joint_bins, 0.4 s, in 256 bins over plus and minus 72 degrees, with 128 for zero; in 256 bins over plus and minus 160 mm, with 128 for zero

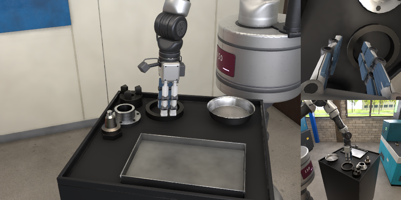R joints -27 50 103 -5 25 -139, 469 212 1054, 6 -1 -100, -17 -99 0, 44. Torso joints 300. Camera 803 1175 1587, -25 -86 -45, -95 30 -4

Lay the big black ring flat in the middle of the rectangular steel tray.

128 134 126 127 124 129 94 128
